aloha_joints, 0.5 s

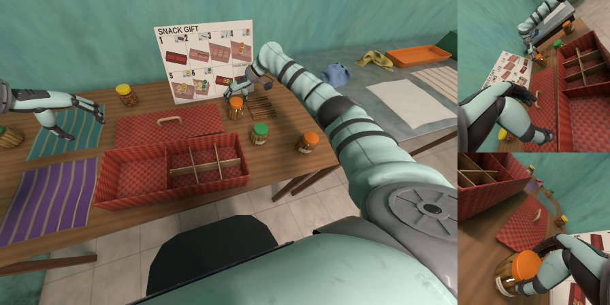R joints 65 46 -41 59 122 -87 -34, 614 -220 95, 0 0 -100, 26 96 0, 51, tips 13 6 105, 18 70 106, 3 70 105. L joints 51 72 -19 119 121 -92 25, 451 220 252, 0 0 -100, -57 82 0, 56, tips 13 -5 104, 18 -74 106, 3 -73 105. Torso joints 234. Base. Head -17 52. Camera 135 -22 542, 48 -18 -86, -29 -96 4
[0.882, 1.257, -0.323, 2.069, 2.105, -1.602, 0.430, 0.69, 0.013, -0.005, 0.104, 0.018, -0.074, 0.106, 0.003, -0.073, 0.105, 1.134, 0.795, -0.719, 1.034, 2.131, -1.520, -0.592, 0.63, 0.013, 0.006, 0.105, 0.018, 0.070, 0.106, 0.003, 0.070, 0.105, 0.234, 0.000, 0.000, 0.000, -0.300, 0.902]

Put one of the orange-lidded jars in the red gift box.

[0.882, 1.257, -0.323, 2.068, 2.105, -1.602, 0.430, 0.69, 0.013, -0.006, 0.104, 0.018, -0.074, 0.105, 0.003, -0.074, 0.105, 1.155, 0.812, -0.717, 1.053, 2.151, -1.546, -0.557, 0.44, 0.014, 0.030, 0.102, 0.017, 0.054, 0.103, 0.003, 0.061, 0.103, 0.234, 0.000, 0.000, 0.000, -0.299, 0.902]
